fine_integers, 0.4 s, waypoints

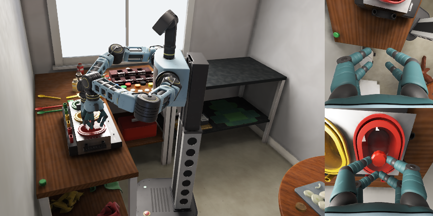R 483 85 156, 2 1 -100, -33 95 0, 24, tips 18 -19 129, 19 20 130, -19 5 125, -19 -4 125. L 417 281 278, -1 0 -100, -90 -43 1, 31, tips 18 23 131, 19 -24 131, -19 -23 131, -19 23 131. Base. Camera 258 1417 1013, -12 -86 -49, -99 10 6
48334,8496,15571,-5153,30794,60,2370,1830,-1946,12919,1857,2044,12990,-1857,471,12473,-1857,-439,12504,41701,28093,27794,26479,-16798,-52,3069,1834,2332,13100,1857,-2357,13070,-1857,-2303,13089,-1857,2336,13096,0,0,0

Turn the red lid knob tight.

48690,8325,15107,-3545,30943,6,900,1878,1659,10813,1757,-3037,8805,-1857,-2900,9529,-1857,2912,9549,41799,28097,27760,26484,-16802,-76,3096,1835,2327,13103,1857,-2366,13064,-1857,-2337,13097,-1857,2255,13046,4,-6,-1
